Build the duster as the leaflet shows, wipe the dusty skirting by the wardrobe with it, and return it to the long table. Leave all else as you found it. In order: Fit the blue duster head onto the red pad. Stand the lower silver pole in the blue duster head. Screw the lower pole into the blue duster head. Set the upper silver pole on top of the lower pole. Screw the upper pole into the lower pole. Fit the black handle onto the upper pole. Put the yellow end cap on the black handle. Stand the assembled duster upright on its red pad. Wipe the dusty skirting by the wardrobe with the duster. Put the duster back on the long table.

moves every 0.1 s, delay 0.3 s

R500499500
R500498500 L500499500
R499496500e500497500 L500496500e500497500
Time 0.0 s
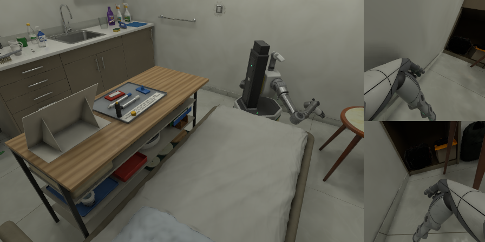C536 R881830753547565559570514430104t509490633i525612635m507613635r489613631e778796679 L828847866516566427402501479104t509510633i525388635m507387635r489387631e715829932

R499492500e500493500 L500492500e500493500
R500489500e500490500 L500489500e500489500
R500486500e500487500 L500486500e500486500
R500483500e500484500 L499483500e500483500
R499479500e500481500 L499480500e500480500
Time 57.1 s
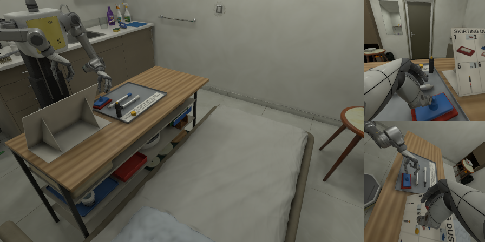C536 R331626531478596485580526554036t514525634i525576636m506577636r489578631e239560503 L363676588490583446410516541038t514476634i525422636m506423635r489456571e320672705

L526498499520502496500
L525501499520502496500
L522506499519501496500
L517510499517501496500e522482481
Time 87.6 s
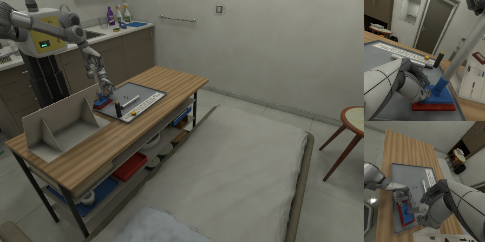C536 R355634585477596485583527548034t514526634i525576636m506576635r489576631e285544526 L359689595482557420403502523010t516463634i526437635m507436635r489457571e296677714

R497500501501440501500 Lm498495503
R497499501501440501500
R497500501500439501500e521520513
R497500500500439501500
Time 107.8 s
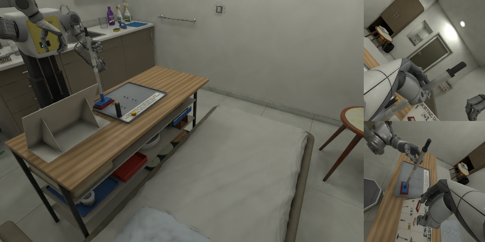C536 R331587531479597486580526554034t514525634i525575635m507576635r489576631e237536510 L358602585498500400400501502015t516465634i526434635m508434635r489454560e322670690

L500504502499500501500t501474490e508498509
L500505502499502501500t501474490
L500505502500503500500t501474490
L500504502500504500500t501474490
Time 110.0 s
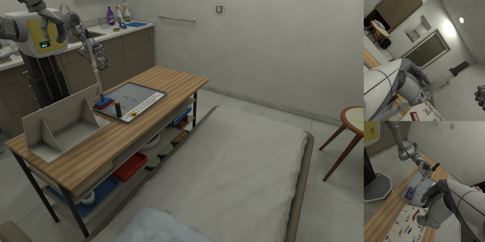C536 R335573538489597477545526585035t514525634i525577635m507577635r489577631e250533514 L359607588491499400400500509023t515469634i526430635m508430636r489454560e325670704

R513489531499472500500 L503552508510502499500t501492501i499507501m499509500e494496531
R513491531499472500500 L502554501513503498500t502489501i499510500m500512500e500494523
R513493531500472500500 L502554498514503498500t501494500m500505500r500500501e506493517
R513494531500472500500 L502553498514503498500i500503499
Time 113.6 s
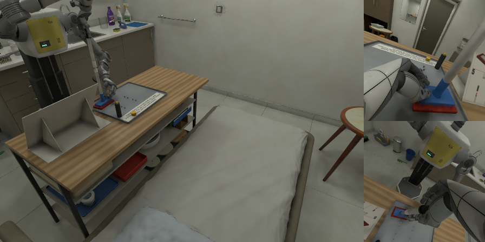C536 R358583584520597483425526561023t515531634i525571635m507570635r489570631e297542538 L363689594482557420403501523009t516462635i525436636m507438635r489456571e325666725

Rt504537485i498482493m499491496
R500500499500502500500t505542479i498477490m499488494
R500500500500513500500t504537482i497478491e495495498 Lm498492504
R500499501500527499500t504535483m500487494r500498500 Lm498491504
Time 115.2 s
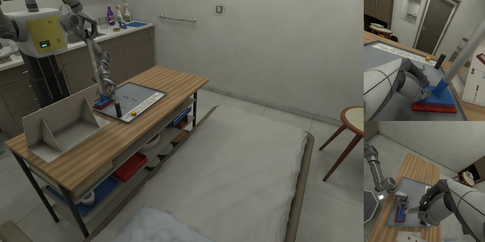C536 R359584584476596489587526541017t516535634i526567635m506568635r489562631e273517534 L363689594482557420403501523010t516462635i525436636m507437635r489456571e325666725

R500500497499561500500t501523492e505472540
R499500497499562500500t501522492
R498500497499562500500t501522492e512480545
R498500498499559500500t500516495i499490497m500494498 Lm498489506
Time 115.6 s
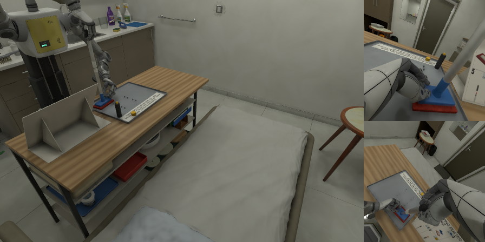C536 R359584584476596512587527459017t516535634i525567635m506568635r489562631e272505547 L363689595482557420403501523010t516462635i525436636m507437635r489456571e325666725

R498499499499548500500t500505499i500497499m500498499
R498499499499535501500t500499500i500501500m500501500 Lm498489505
R498500498499519501500r500501500
R499500498i499501500m500501500r500502500 Lm498488505
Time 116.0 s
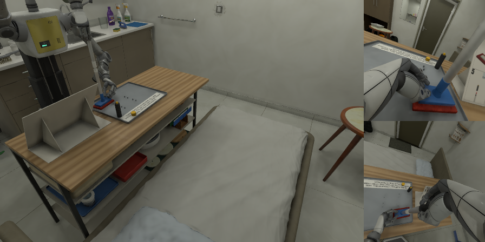C536 R359584584494597525526526407017t516535634i525567635m506568635r489562631e277499563 L363689595481557420403501523010t516462635i525436636m507437635r489456571e325666725

R499500498500500500500t500500499m500501500r500502500
Rt500497500i500503500m500503500r500504500
Rt499493500i500507500m500506500r500509500
Rt499493500r500511500
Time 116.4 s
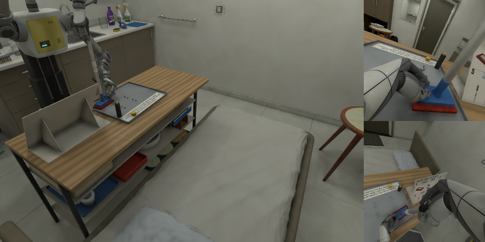C536 R358584583499597525503525403021t516532634i525570635m506569636r489564631e279498566 L363689595481557420403501523010t516462635i525436636m507437635r489456571e325666725

R500500499500495500500t499496500i500503500e499499500
R501500499500483500500m501501500e496500492
R501500500500468500500 Lm498488505
R501500499500453500500
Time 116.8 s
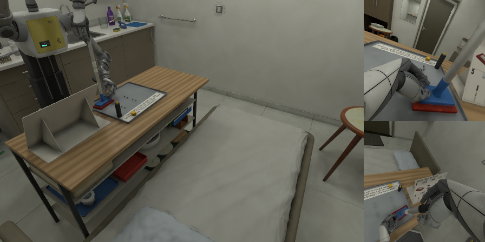C536 R358584583499597526504526403034t515526634i525576636m506575636r489574631e278498566 L363689595481557420403501523010t516462635i525436636m507437635r489456571e325666725

R502500499500443500500e487514460
R502500500501439500500
R502500501501439500500e491523459
R501500501501440500500
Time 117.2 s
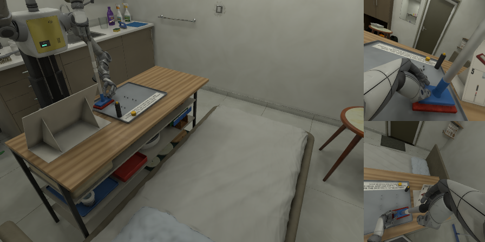C536 R359584584486597521552525419034t514525634i525576635m507575636r489576631e274502554 L363689595481557420403501523010t516462635i525436636m507436635r489456571e325666725

R500500502501440499500e499530466
R500500502501439499500
R500500502501438500500
R499500501501439501500e516535481
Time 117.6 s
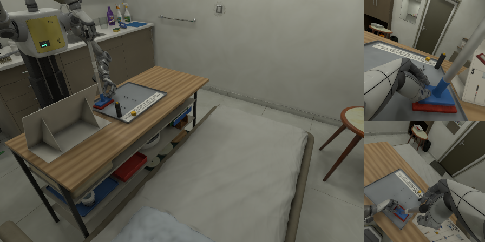C536 R359584584474596502596526489034t514525634i525576635m507575636r489576631e272512539 L363689594481557420403501523010t516462635i525436636m507436635r489456571e325666725

R499501501501439501500
R498500501501439500500e524532495 Lm498488506
R497501501500439500500
R497500500500439501500e529526508
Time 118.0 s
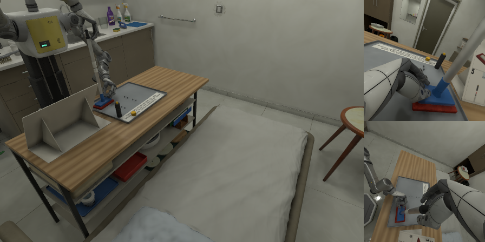C536 R359584584482596481569526567034t514525634i525576635m507575636r489576631e278526530 L363689594482557420403501523010t516462635i525436636m507436635r489456571e325666725

R497500500500439502500
R498500500500439502500e529519517
R498501499500439501500
R497501498499438501500e522509519 Lm499487506
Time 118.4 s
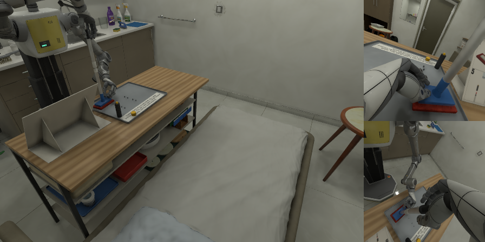C536 R358584584504596474492527596034t514525634i525576635m507575636r489576631e289537532 L363689594482557420403501523010t516462635i525436636m507436635r489456571e325666725

R498501497499439501500e513489522
R499500497499439501500e504472524
R499499497499439500500t500503500i500497500m500496500r500497500e499464525
R499499497499439500500t501506500i500493500m500494500r500495500e498476517
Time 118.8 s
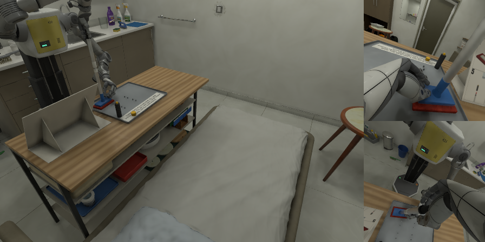C536 R358584584523596486420527554034t514525634i525576635m507575636r489576631e297539539 L363689594481557420403501523010t516462635i525436636m507436635r489456571e325666725

R499499496499445501500t501509500i500495500r500495500e498488508
R500501496499456501500t501504500i500494500m500494500r500495500e498492504 Lm498488505
R501501497499471500500t500500501i500495500m500495500r500495500e497494501
R500501499499486500500t501513496i499491497m500496498r500494500
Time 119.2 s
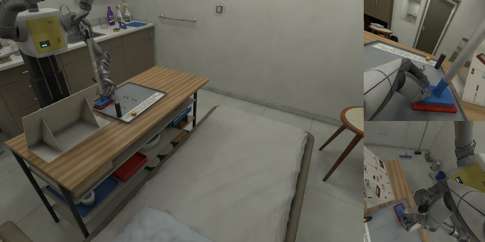C536 R358584584526596508408527473026t515529634i525571636m507571636r489572631e296530546 L363689595481557420403501523010t516462635i525436636m507436636r489456571e325667725

R499500499499502500500t504532487i498484493m499494496
R499500500500517500500t505540480i497480491m499492495
R499499501500532500500t504536483 Lm497488505
R499499501500548500500t504537481i496476490m500490496e499492507
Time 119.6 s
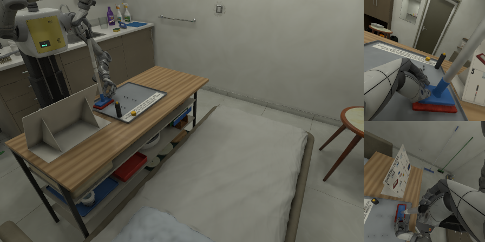C536 R358584584521597515423526442018t516533634i525568635m507566635r489566631e295528546 L363689595481557420403501523010t516462635i525436636m507436635r489456571e325666725

R499499501500558499500t504536482i497475490
R499499501501561499500t503534483i498476490m500491496
R499499501501562500500t503532485i498477491m501492497
R500499501501562500500t502529487i497479492m500493497e487490493 Lm498488505
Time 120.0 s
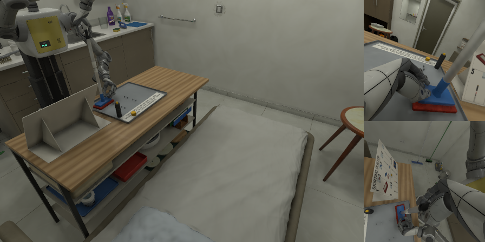C536 R358584584526597502404526489015t516536633i523569635m506566634r489564631e295526548 L363689594481557420403501523010t516462635i525436636m507436635r489456571e325666725

R500499501501562500500t502527488i497481493m500493498e483492488
R500499501501561499500t501526489m500494498
R501499500501561499500t501525490i496482494e478492484
R502499500501562499500t501524490i497483494m500495498
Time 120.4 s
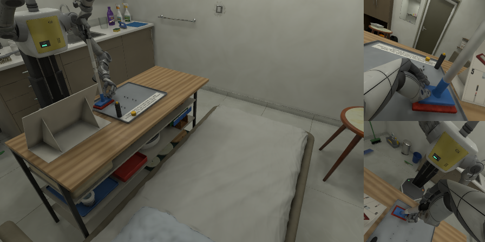C536 R359584584519596481431527567015t516536633i526569635m506566634r489564631e290523545 L363689594481557420403501523010t516462635i525436636m507436635r489456571e325666725

R502499500501562500500t501524490e473475499
R502499500501562499500t501524491e472465511
R502499500501562499500t501525490e473460523
R501499499501561499500t501526489i497482493e477463527
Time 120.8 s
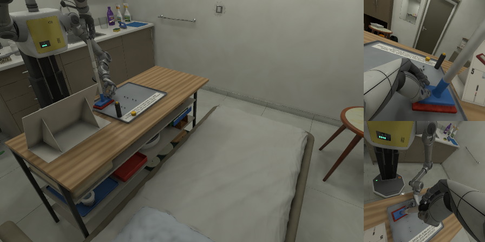C536 R359585584498596473509527596016t516536633i525569635m506566634r489564631e280516542 L363689594481557420403501523010t516462635i525436636m507436635r489456571e325666725

R501499499500561499500t501526489
R501499498500562499500t501527489i497481493e486465544
R500499498500562499500t501529487i497480492m501494498e491475538 Lm499488506
R500499498500561500500t501529487i497479492e497486525
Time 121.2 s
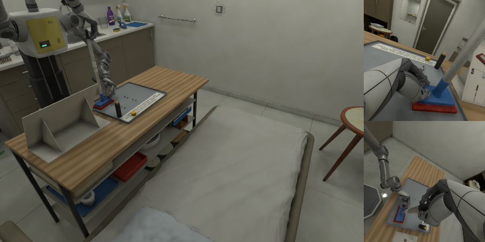C536 R359585584478596485580526554016t516536633i525568635m506566634r489564631e271500553 L363689594481557420403501523010t516462635i525436636m507436635r489456571e325666725

R500499497500561500500t501529487e503494518
R500500497499562500500t501529488e508497519
R499500498499562499500t501529488e512499520
R499499499500562500500t501528488i497480492m500494498e516501521
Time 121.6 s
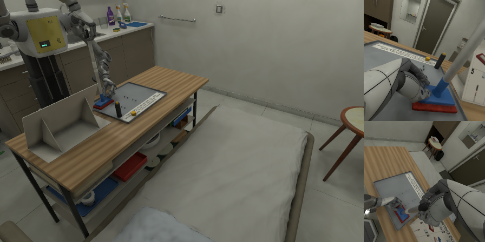C536 R358585584475596508592527472016t516536633i525569635m506566634r489564631e269493565 L363689594481557420403501523010t516462635i525436636m507436635r489456571e325666725

R499499499500556500500t500516494i498488496m500497499e518503521
R499499499500544500500t500501500i500499500m500499500e516505514
R499499499500530500500t500499500i500501500m500501500r500501500e512507502
R499499498500515500500 Lm498489505
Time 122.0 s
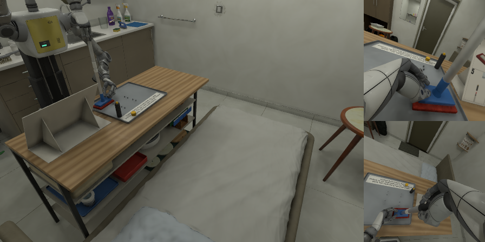C536 R358585583490597524537526411016t516536633i525569635m506566634r489564631e275493573 L363689594481557420403501523010t516462635i525436636m507436636r489456571e325666725

Rt500500499m500501500r500502500
R499500499i500501500m500501500r500502500
Rt499497500i500504500m500505500r500505500
Rt499492501i500507500m500508500r500509500 Lm497489505
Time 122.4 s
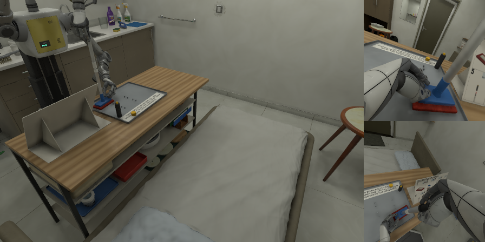C536 R359585583500597526503526403020t516533633i525571636m506568635r489565631e278495574 L363689594481557420403501523010t516462635i525436636m507436635r489456571e325666725

R501500499500491501500i500505500r500509500
R501500499500479501500t499496501i500501500m500503501
R501501499500463500500
R502500500501449499500e487507462
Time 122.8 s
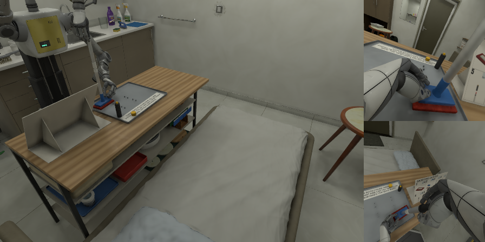C536 R358585584499597525505525403031t515528634i525576636m506574635r489572631e277495573 L363689594481557420403501523010t516462635i525436636m507436636r489456571e325666725

R502500500501441500500
R501500501500439500500e489519453
R501500501500439499500 Lm498490505
R501500502501439499500e496529456
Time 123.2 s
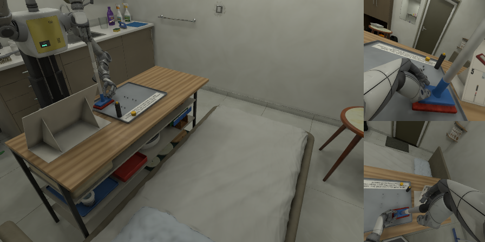C536 R359585584484597520558526422034t514526634i525576635m506576636r489576631e273498559 L363689594481557420403501523010t516462635i525436636m507436636r489456571e325666725

R501500501501440500500
R500500501501439500500e507535465
R499500502501439500500
R499500502501439500500
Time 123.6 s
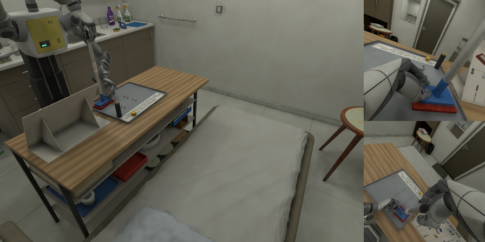C536 R359585584474597500596526495034t514526634i525576635m506576636r489576631e271509541 L363689594481557420403501523010t516462635i525436636m507436636r489456571e325666725

R498500502501439501500e523538486
R498500501501439501500
R498500502500439501500e529531502 Lm498490505
R497500501500439501500
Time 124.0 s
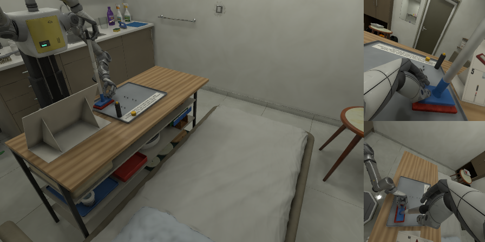C536 R358585584484597480565526572034t514526634i525576635m506576636r489576631e278525532 L363689594482557420403501523010t516462635i525436636m507436636r489456571e325666725

R497500500500438501500e529522513
R497501499500439502500
R497500499499439502500e526515518
R498500498499439501500e523511518 Lm499490504
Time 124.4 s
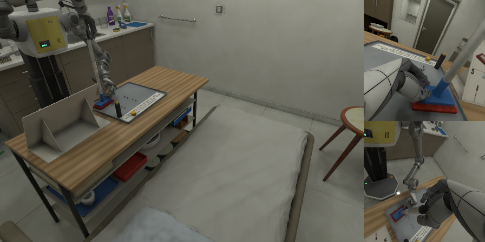C536 R358585584506596474486527595034t514526634i525576635m506576636r489576631e289536533 L363689594482557420403501523010t516462635i525436636m507436636r489456571e325666725

R499500498499439501500e514494520
R499501498499439501500t500502500i500499500m500499500r500499500e505473525
R499499498499439501500t501505500i500495500m500495500r500496500e498464525
R499499497499439501500t501506500i500495500m500494500r500495500e498480514
